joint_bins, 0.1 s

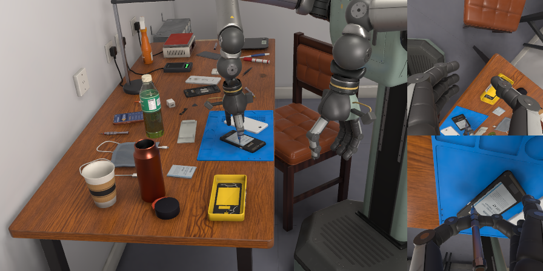R joints 109 30 -120 109 -65 14 -84, 476 -141 59, -9 3 -100, -33 -95 0, 5, tips 0 -13 129, 23 81 144, 0 10 131, -23 81 144. L joints 139 55 -126 125 -76 15 -26, 472 292 216, 18 0 -98, 98 -2 18, 52, tips 0 36 145, 23 -34 146, 0 -34 146, -23 -34 146. Torso joints 629. Base. Camera 1056 971 770, -33 -80 -49, -90 42 -8

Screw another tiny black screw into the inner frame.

124 133 133 131 126 122 173 0 128 128 128 128 128 128 128 128 128 128 128 128 128 128 128 128 128 128 128 106 128 128 128 128 128 128 128 128 128 128 128 128 128 128 128 128
